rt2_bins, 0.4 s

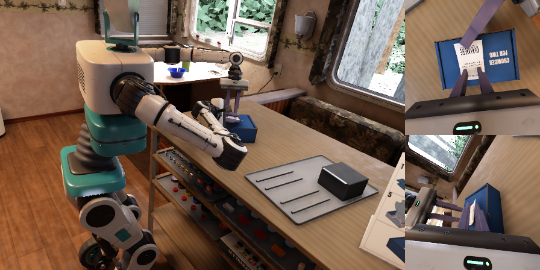R 562 -39 111, 88 31 -35, -18 -47 -87, 13. L 591 42 92, -9 -23 -97, -93 36 0, 30. Base. Camera -179 -1020 628, 45 77 -45, 88 -46 11

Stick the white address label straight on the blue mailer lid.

0 95 104 148 128 128 128 229 128 128 128 128 128 128 195 128 128 128
